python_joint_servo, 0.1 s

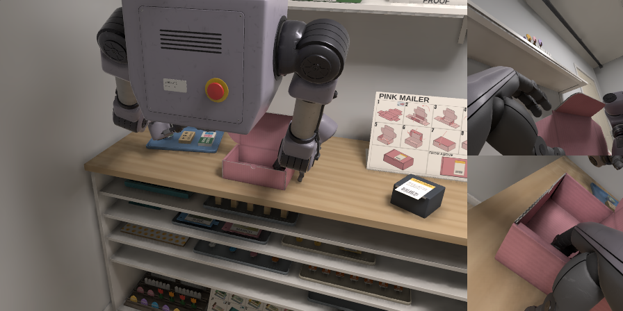R joints 23 -9 71 27 -94 -85, 492 -100 879, -3 -3 -100, -1 100 -3, 59, tips 15 10 124, 24 84 125, 5 84 126, -14 84 121, -36 84 110. L joints 28 21 44 130 -91 -84, 537 202 1038, 12 -96 -25, -39 19 -90, 51, tips 15 -14 125, 23 -80 126, 5 -80 126, -14 -80 122, -35 -81 110. Torso joints 680. Base. Camera -786 -328 1593, 85 29 -44, 33 -94 1
right.servo_j([0.395, -0.156, 1.242, 0.477, -1.636, -1.479])
right.gripper.move(0.059)
right.move_thumb(0.015, 0.010, 0.124)
right.move_index(0.024, 0.084, 0.125)
right.move_middle(0.005, 0.084, 0.126)
right.move_ring(-0.014, 0.084, 0.121)
right.move_little(-0.036, 0.084, 0.110)
left.servo_j([0.485, 0.372, 0.773, 2.267, -1.580, -1.471])
left.gripper.move(0.051)
left.move_thumb(0.015, -0.014, 0.125)
left.move_index(0.023, -0.080, 0.126)
left.move_middle(0.005, -0.080, 0.126)
left.move_ring(-0.014, -0.080, 0.122)
left.move_little(-0.035, -0.081, 0.110)
torso.move(0.680)
base.move(0.000, 0.000, 0.000)

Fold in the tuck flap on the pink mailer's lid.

right.servo_j([0.391, -0.158, 1.225, 0.450, -1.631, -1.478])
right.gripper.move(0.057)
right.move_middle(0.005, 0.079, 0.127)
right.move_ring(-0.014, 0.083, 0.121)
right.move_little(-0.035, 0.083, 0.109)
left.servo_j([0.346, 0.405, 1.055, 2.187, -1.306, -1.032])
left.gripper.move(0.052)
left.move_ring(-0.013, -0.080, 0.121)
